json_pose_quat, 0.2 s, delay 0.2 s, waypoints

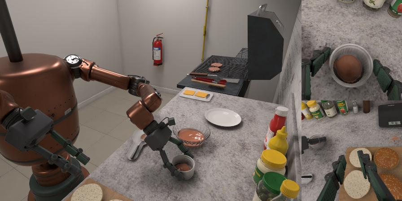R 589 -185 1117, 73 24 -64, 31 -95 0, 31. L 790 110 944, 72 5 -70, 7 -100 0, 102. Camera 976 -408 1506, -48 75 -46, 85 52 -3
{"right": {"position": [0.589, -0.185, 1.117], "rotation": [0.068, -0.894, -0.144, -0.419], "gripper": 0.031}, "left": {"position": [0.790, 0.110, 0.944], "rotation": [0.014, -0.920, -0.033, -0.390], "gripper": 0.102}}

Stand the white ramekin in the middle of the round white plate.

{"left": {"position": [0.794, 0.110, 0.938], "rotation": [0.012, -0.919, -0.033, -0.393], "gripper": 0.080}}
